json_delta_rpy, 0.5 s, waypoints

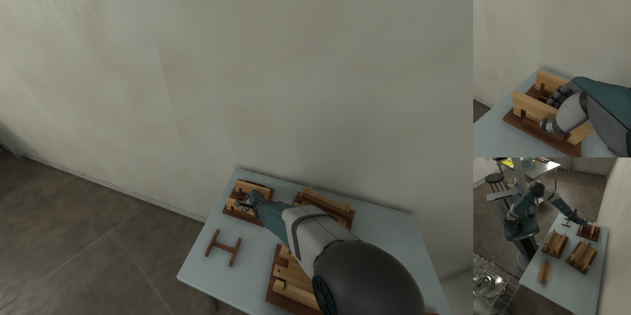R 201 641 939, -31 32 -90, 72 70 0, 29, tips 15 25 124, 22 69 125, 4 68 125. Base. Head 65 41. Camera -24 250 1609, 32 68 -66, 90 -43 0

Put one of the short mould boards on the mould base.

{"arm": {"position": {"x": 0.4, "y": -0.3, "z": -5.3}, "rotation": {"roll": 0.1, "pitch": 0.1, "yaw": 0.1}, "thumb": {"thumb_x": 0.0, "thumb_y": 0.1, "thumb_z": 0.0}, "index": {"index_x": 0.0, "index_y": 0.1, "index_z": 0.0}, "middle": {"middle_x": -0.9, "middle_y": 0.4, "middle_z": 0.1}}}
